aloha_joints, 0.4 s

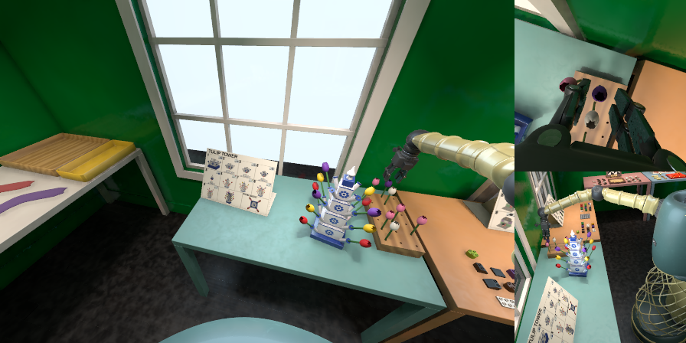R joints 102 30 44 44 -52 -66 1, 1021 -459 195, 12 1 -99, 4 -100 -1, 44. Torso joints 650. Base. Camera 133 23 792, 76 21 -61, 27 -96 0
[1.781, 0.521, 0.770, 0.760, -0.913, -1.145, 0.021, 0.39, 0.650, 0.000, 0.000, 0.000]

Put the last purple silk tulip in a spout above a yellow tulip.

[1.732, 0.513, 0.760, 0.744, -0.899, -1.100, 0.010, 0.39, 0.650, 0.000, 0.000, 0.000]
